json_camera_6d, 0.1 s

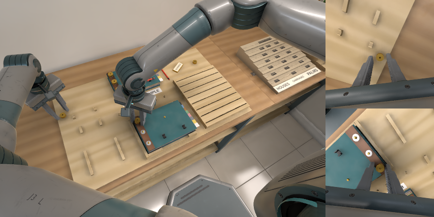R -97 46 696, -6 53 84, -95 -29 12, 31. L -420 17 735, -6 53 85, -53 70 -48, 38. Base. Camera 695, 6 -53 -84
{"right": {"position": [-0.097, 0.046, 0.696], "rotation": [-0.315, 0.793, -0.522, -0.948, -0.295, 0.124], "gripper": 0.031}, "left": {"position": [-0.420, 0.017, 0.735], "rotation": [0.848, 0.476, -0.235, -0.527, 0.702, -0.479], "gripper": 0.038}, "base": [0.000, 0.000, 0.000]}

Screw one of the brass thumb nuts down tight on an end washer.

{"right": {"position": [-0.097, 0.046, 0.696], "rotation": [0.349, 0.803, -0.483, -0.936, 0.268, -0.230], "gripper": 0.031}, "left": {"position": [-0.420, 0.017, 0.736], "rotation": [0.848, 0.476, -0.235, -0.527, 0.702, -0.479], "gripper": 0.038}, "base": [0.000, 0.000, 0.000]}
